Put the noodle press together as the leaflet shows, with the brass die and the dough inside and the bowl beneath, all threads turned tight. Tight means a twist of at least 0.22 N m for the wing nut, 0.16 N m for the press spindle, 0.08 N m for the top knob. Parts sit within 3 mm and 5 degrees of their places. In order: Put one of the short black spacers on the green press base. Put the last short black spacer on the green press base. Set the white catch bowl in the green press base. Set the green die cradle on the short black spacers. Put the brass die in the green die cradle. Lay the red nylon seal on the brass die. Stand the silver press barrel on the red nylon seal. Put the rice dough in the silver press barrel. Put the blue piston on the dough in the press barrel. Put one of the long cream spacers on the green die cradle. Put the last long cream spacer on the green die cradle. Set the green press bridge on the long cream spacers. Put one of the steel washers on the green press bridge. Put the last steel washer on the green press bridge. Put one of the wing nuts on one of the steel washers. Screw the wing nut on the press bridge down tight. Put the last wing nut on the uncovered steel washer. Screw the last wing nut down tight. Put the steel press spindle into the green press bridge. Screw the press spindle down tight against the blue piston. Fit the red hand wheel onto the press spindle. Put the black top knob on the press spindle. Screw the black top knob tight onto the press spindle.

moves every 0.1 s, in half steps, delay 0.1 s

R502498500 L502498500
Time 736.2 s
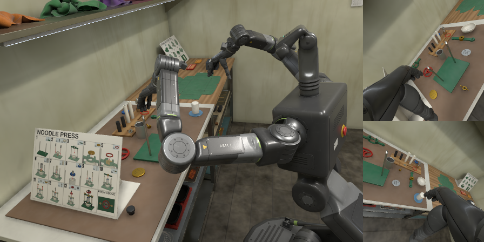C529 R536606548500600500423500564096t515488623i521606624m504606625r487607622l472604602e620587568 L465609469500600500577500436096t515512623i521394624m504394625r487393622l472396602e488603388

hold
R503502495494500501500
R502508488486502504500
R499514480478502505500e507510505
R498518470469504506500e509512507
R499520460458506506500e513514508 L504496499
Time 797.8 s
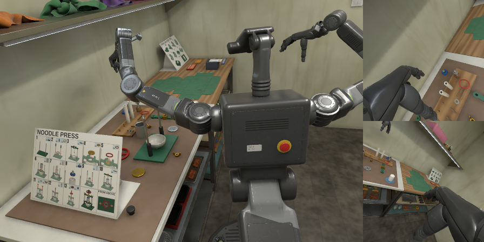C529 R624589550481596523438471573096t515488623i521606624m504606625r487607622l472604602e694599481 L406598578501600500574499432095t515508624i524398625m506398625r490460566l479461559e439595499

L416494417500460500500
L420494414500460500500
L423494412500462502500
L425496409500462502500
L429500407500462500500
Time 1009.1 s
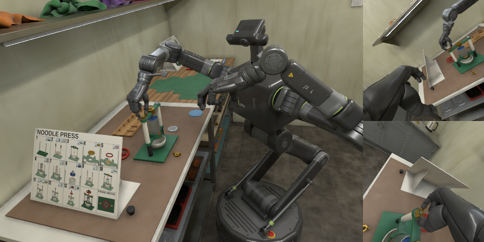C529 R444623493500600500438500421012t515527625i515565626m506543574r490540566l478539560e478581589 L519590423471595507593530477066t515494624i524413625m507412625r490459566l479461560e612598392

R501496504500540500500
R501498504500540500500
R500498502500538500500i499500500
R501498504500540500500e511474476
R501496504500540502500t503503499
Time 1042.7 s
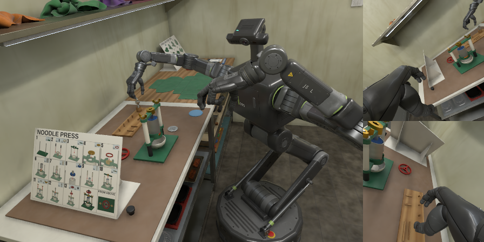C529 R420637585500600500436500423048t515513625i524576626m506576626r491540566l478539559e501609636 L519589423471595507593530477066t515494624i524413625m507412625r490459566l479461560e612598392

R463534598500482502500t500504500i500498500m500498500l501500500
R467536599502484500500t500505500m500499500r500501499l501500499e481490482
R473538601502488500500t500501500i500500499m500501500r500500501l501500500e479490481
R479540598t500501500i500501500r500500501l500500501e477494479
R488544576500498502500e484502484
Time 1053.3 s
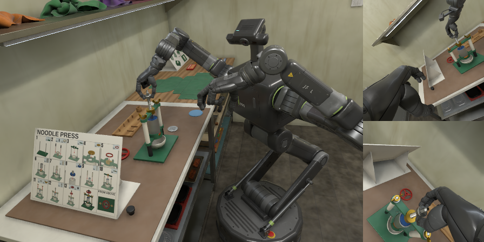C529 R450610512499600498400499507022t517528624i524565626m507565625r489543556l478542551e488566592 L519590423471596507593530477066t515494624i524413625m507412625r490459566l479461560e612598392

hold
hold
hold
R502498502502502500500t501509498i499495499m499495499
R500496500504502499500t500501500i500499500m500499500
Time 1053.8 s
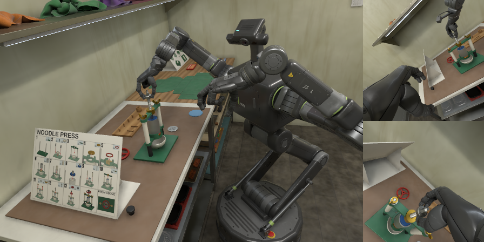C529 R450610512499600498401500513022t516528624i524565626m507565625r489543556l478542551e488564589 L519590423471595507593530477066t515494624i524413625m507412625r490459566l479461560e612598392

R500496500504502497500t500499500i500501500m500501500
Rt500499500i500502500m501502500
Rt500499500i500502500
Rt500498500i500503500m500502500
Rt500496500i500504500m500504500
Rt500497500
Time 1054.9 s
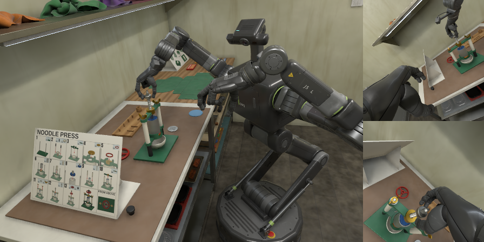C529 R450610512500600500401500514034t516522624i524572626m507571626r490541560l478540555e488564587 L519590423471595507593530477066t515494624i524413625m507412625r490459566l479461560e612598392

Rr500500502l500500502
Rr500500502
R500498502500476500500
R500498502500434500500r500499501l501500501e496530557
R501498504498402500500r500499501l501500501
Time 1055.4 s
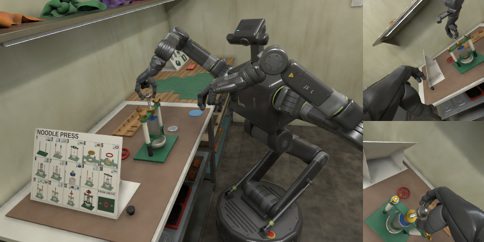C529 R450610511500600501400500502034t515522625i524572626m506571626r490541565l478540558e488564588 L519590422471595507593530477066t515494624i524413625m507412625r490459566l479461560e612598392

R501498506498390500500
R501498504498388500500r500500501l500500501e486566562
R500498502498392500500
R502496500498392500500
R502498500498394498500
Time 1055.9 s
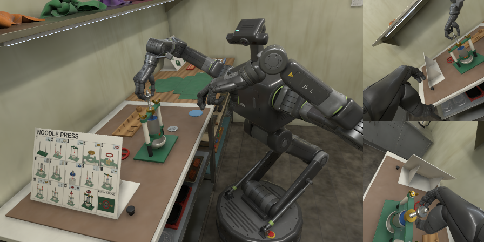C529 R450610512500600501441501419034t515522624i524572626m506571626r490541566l478539560e485579604 L519589423471595507593530477066t515494624i524413625m507412625r490459566l479461560e612598392

R500498502498394498500e473534478
R500498502498392500500
R502496502498390500500t500505500i500494500m500495500
R504498499500388500500i500493500m500494500e464514416
R502500500500420500500t500505500i500493500m500494500
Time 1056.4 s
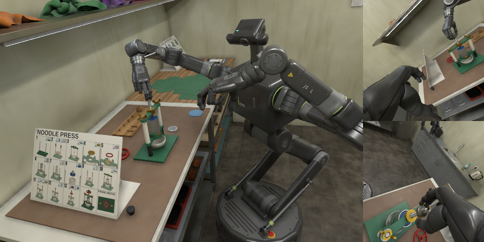C529 R450609512500600500533500406029t515524625i524569626m506569626r490541566l478539560e477588597 L519590423471596507593530477066t515494624i524413625m507412625r490459566l479461560e612598392

R502500500500502500500t500505500i500498500m500494500
R503498504500576500500t500506499i499497499m500498499e523492561
R503498506500608500500t501513497i499494498m500496498r500500497l501500498
R503498504500612500500t504518494i498490497m500493496e539472565
R502498502500608500500t505517495m500491496r500500497l501500497
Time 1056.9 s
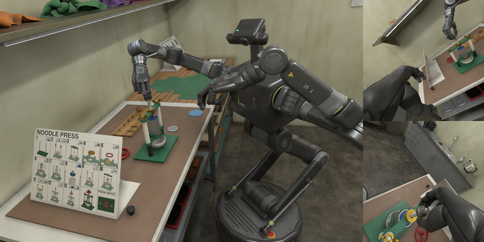C529 R450610512500600500503500400023t513528624i524566626m506566626r490541565l479539559e478588599 L519589423471595507593530477066t515494624i524413625m507412625r490459566l479461560e612598392

R502498500500608502500r500500497
R502498500500606502500t504515496l501500498
R502496500500608502500m500493497r500500497l500500498e524442483
R502496500500610502500
R502496500500610502500t503511497i499493498m500495498l500500499
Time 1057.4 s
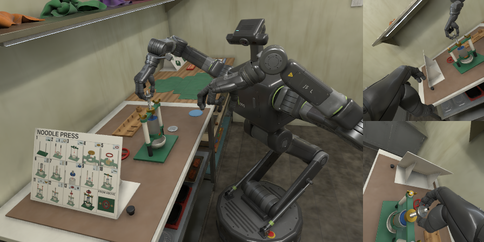C529 R450610512501600500420501440023t514528624i524566626m506565625r490540561l479540555e485577604 L519590423471596507593530477066t515494624i524413625m507412625r490459566l479461560e612598392

R502496500500612502500t501503499i500498499m500498499r500500501l501500501e515430421
R502496500500592502500t500499500i500501500m500501500
R502496502500516502500i500502500m500502500
R500496502500438502500t501499500i500502500m500502500
R499498506500398500500t501498500i500503500m500502500e490556572
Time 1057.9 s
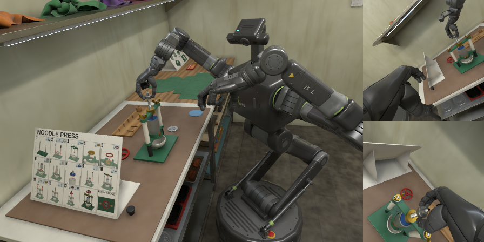C529 R450610511501600500400501491027t514526624i524567626m506567625r490540561l479539556e488565591 L519590422471595508593530477066t515494624i524413625m507412625r490459566l479461560e612598392

R501498506500390500500t500496500i500505500m500504500r500500501l500500501
R500498502500390500500t501496500m500503500r500500502l500500502
R500498500498392500500t501498500i500502500m500502500e481556527
R500498500498394500500r500500502l500500502
R502498502498394500500r500500502l500500502
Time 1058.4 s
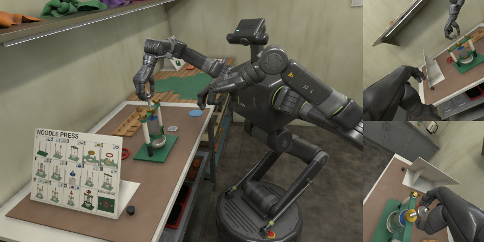C529 R450610512500600501451501413035t515522624i524572626m506571625r490540563l479539557e484580605 L519590423471595507593530477066t515494624i524413625m507412625r490459566l479461560e612598392

R502498502498392500500r500500502
R502498502498390500500t500502500i500497500m500498500r500500502e466522446
R502498500500388500500t500505500i500494500m500495500
R502498500500392500500i500494500m500495500
R504500499500426498500t500504500i500494500m500495500
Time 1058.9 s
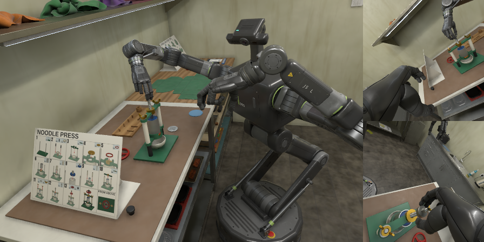C529 R450610512500600500544500410028t515525624i524568626m506568625r490540566l479539559e476588595 L518589423471596507593530477066t515494624i524413625m507412625r490459566l479461560e612598392

Rt500501500m500499500
R503498504t500506499i499497499m500498499r500500499
R503498504500500502500t501513497i499495498m500496498r500500497l500500498
Rt502518495i498493497m500492497
Rt502516495r500500497l501500497
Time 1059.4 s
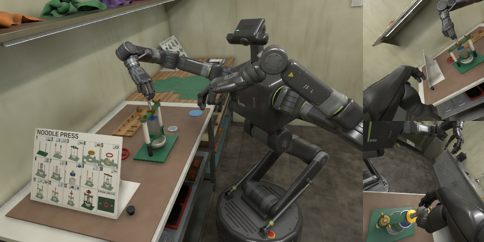C529 R450610512500600500563500422023t515527624i524565625m506566625r490540564l479539558e473589586 L519589423471595507593530477066t515494624i524413625m507412625r490459566l479461560e612598392

R500498502500520500500t502517495i499491498m499491497r500500497e506492517
R500498502500562500500r500500497l501501498
R500498502500596500500r500500497l500500498
R500498502500610500500m500492497r500500497l500500498e535484576
R500500502500612500500
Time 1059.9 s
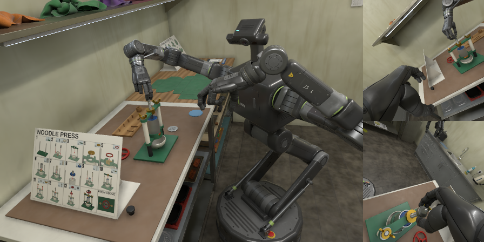C529 R450610512500600500521500402022t515527624i524564626m506565625r490540560l479540555e476588596 L519589423471595507593530477066t515494624i524413625m507412625r490459566l479461560e612598392

R500500502500610502500r500501497l500501498
R500498502500608502500e534456524
R500498502500606502500
R500498502500606500500r499501499l500501499
R500500502500608500500e519438459
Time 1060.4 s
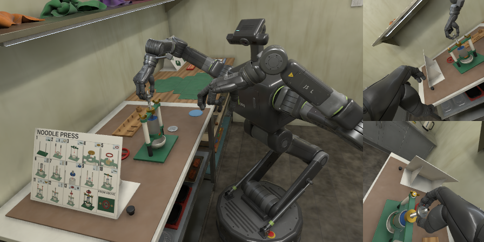C529 R450610512500600501431500427022t515527624i524564626m506565625r490541557l479541552e485579605 L519590423471595507593530477066t515494624i524413625m507412625r490459566l479461560e612598392

R500498502500612500500t501511497i499495498m500495498
R500498502500612502500t500503500i500499500m500499500r501500500l500499500e517430419
R500498502500586502500t500499500i500501500m500501500l500499501
R503498504500504500500t500499500i500502500m500502500
R503500504500430498500t501499500i500502500m500502500
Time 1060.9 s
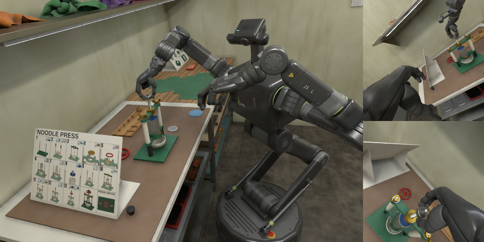C529 R450610511500600500400500503026t514525624i525565626m506566625r491542557l478541552e489564590 L519590422471595507593530477066t515494624i524413625m507412625r490459566l479461560e612598392

R501498506500394500500t501498500i500503500m500502500e487562579
R501498504498390500500t500497500i500503500m500503500
R502496500498388500500e484562547
R502498500498392500500t500499500i500503500m500502500r500499502l501500501
R502496500498394500500r500498503l500500503
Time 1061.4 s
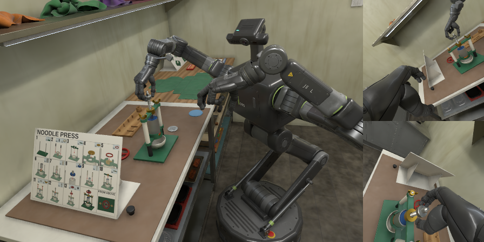C529 R450611512500600501437501423032t515522624i525569626m506570625r491541557l478541552e485577604 L519589423471595507593530477066t515494624i524413625m507412625r490459566l479461560e612598392

R502498500498392498500i499502500m500501500r499499506e472542484
R500498500498390498500r499500504l500500503
R502498500498390498500t500503500i499496500m500497500r499500506l501499505
R502498500498388500500t500505500i500494500m500495500r500500504e463518424
R504498501498402500500i500494500m500495500
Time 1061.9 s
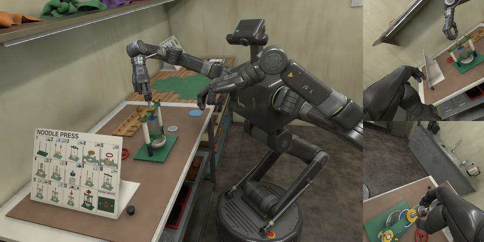C529 R450611512500600500527500404031t515524624i523569626m506569625r490540564l479540558e478588598 L518590423471596507593530477066t515494624i524413625m507412625r490459566l479461560e612598392

R504496501500476500500t500504500i500494500m500495500
R502498502502558500500t500499500i500499500m500498500e518490544
R501498504500602500500t500507498i500498499m500498499l500500499
R501498504498610500500t502513497i499495498m500495498r500500497l500500497e538478570
R500498502498610500500t502518495i499491497m499492496
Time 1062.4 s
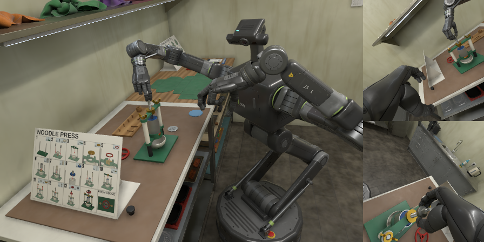C529 R450611512500600501509501400025t514527624i524566626m507567626r490540566l479539559e478587598 L519589423471595507593530477066t515494624i524413625m507412625r490459566l479461560e612598392

R500498500500610502500t502516496m499491497r500500497
R500498500500608502500i498490498m499490497r500500497l501501498e530452510
R500498502500608502500t502516496i498491498m500491497l501501498
R500498502500608500500r500500497l501501498e524434468
R500498502500610500500t502514496i499492498m500493497l500500498
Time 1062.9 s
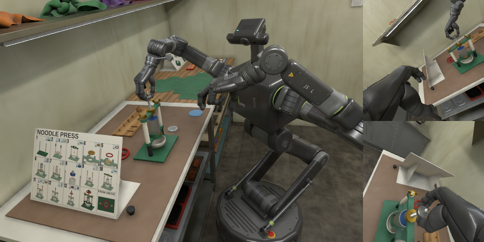C529 R450611512500600501423501436023t515528624i524565626m506565625r490540561l479540555e486577604 L519589423471595507593530477066t515494624i524413625m507412625r490459566l479461560e612598392

R500498502500610502500t501506499i500497499m500497499r500500499l500499500e506446428
R500498502500606502500t499500500i500501500m499500500r500500501l500500501
R500498502500540500500t500499500m500501500
R500498502500456500500t500499500i500502500m500502500
R501498506498402500500t501499500i500503500m500503500r500500501
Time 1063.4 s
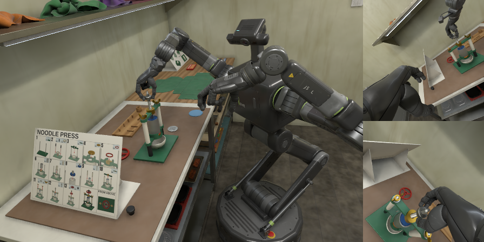C529 R450611511500600501400500496026t514525624i524566626m506567626r490540561l479540555e488565590 L519590422471595508593530477066t515494624i524413625m507412625r490459566l479461560e612598392

R501498506498388500500t500496500i500505500m500504500e488566572
R502498502500388500500t500496499
R502498498498390500500t500498500i500503500m500502500r500500502l500500501
R502498500498392498500l500500502e480552513
R502498502498394498500r500500502
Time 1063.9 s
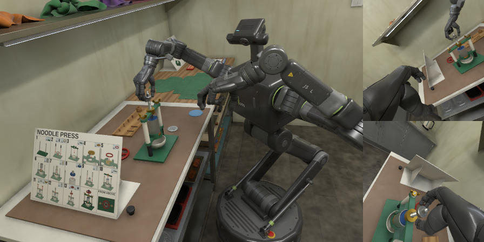C529 R450611512500600501445501416035t515521624i524571626m506571626r490540562l479540556e484581605 L519590423471595507593530477066t515494624i524413625m507412625r490459566l479461560e612598392

R502496502498392498500r500500502l500500502
R502498500498390498500t500501500i500498500m500499500r500500503l500499503e467524450
R502498500498388500500t500506500i500494500m500494500
R502498500498388500500i500494500
R502498502498416498500t500505500i500493500m500494500
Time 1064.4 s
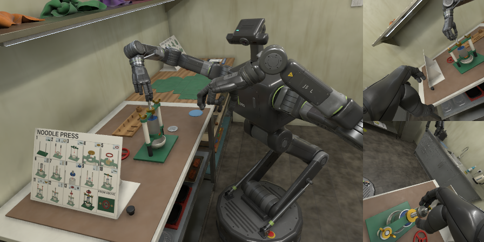C529 R450611512500600500539501408028t515525625i524568626m506568626r490540566l478539560e476589596 L518589423471595507593530477066t515494624i524413625m507412625r490459566l479461560e612598392

R502498500500458498500t500502500m500499500
Rt500507498i499496498m500497498r500500499l501500499
R503498504t500514496i498494498m500495497r500500497l501500497
Rm500495498
R502498502500510500500r500500497l500500497
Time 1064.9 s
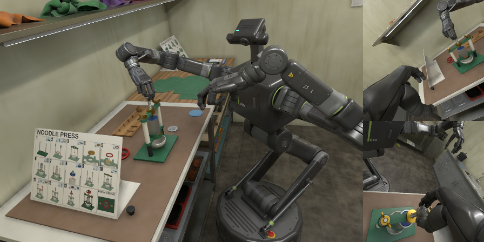C529 R450611512500600500563500422023t516527624i524565626m506565625r490540564l479539558e473590586 L519589423471595507593530477066t515494624i524413625m507412625r490459566l479461560e612598392

R502498502500548502500t500512497r500500497l500500498e516488546
R500498502500588502500r500500497l500500498
R500498502500608500500r500500497l501501498
R500498502498612500500t501514497i499493498m500494498r500500497l501501498
R500498502498610502500t502515496m500493498l500501498e538470553
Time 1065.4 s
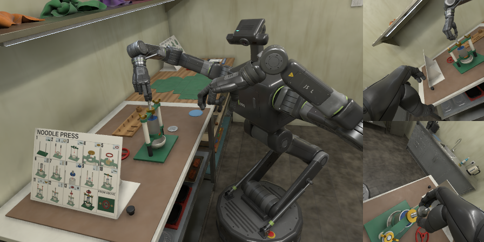C529 R450611512500600501507501400023t514527624i523565626m506565625r491540560l479540554e478588598 L519589423471595507593530477066t515494624i524413625m507412625r490459566l479461560e612598392

R500498502500606502500t502517495i499492497m500492497r500501498l500500498
R500498502500606500500l500500498
R500498502500606500500r499501498l500501498e522446487
R500498502500608500500
R500498502500610502500t502513497i499493499m500494498r500501499
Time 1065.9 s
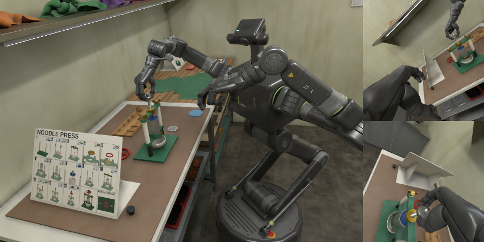C529 R450611512500600501423501437023t515528624i524565625m506565625r490541557l479541551e485578604 L519590423471596507593530477066t515494624i524413625m507412625r490459566l479461560e612598392

R500498502500612502500t500505499i500497499m500498499r500500501e514432423
R500496502500602502500t500499500i500501500m500501500r501500501l500499501
R500496502500532500500t500499500m500501500
R500498502500450500500t500499500i499502500m500502500
R501500506498400498500t500498500i500503500m500502500e490556576
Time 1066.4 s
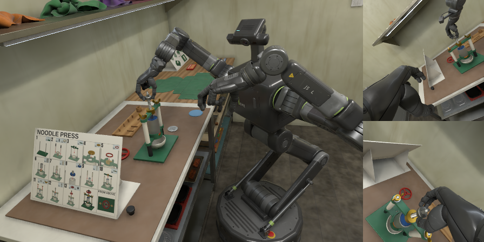C529 R450611511500600501400500494026t514525624i524566625m506567625r491541557l478541552e488565590 L519590422471595508593530477066t515494624i524413625m507412625r490459566l479461560e612598392

R501500506498390498500t500497500i500504500m500504500
R502498502498388500500m500503500
R502498498498392500500m500502500r499500503l500500502
R502498500498392500500i500501500r499499504l501498503
R502498500498392498500l501499505
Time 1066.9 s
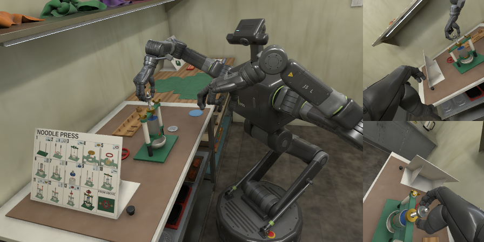C529 R450611512500600501447501415033t515523625i524570625m506571625r491541559l478540553e484581605 L519589423471595507593530477066t515494624i524413625m507412625r490459566l479461560e612598392

R502496502498392498500l500500503
R502496502498390498500t500502500i500499500m500499500r500500505l500500504
R502498502498388500500t500506500i500495500m500495500
R502498500498392500500e468508416
R502498500500452500500t500505500i500495500m500495500l500500501
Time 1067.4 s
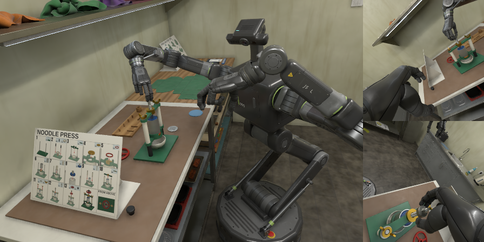C529 R450611512500600500541500409027t515526625i524568625m506568625r490540565l479539559e476591595 L518590423471596507593530477066t515494624i524413625m507412625r490459566l479461560e612598392

R502498500500538500500t500501500i500499500m500499500
R503498504500594500500t500509498i499498500m500497499r500500499l500500499
R503498506500610500500t502516496i499495499m500495498r500500497l501500497e534486574
R502498502500612500500t503518495i499493498m499492497
R502498500498610502500t503516495i499492497m499491496r500500497l501501497e533464538
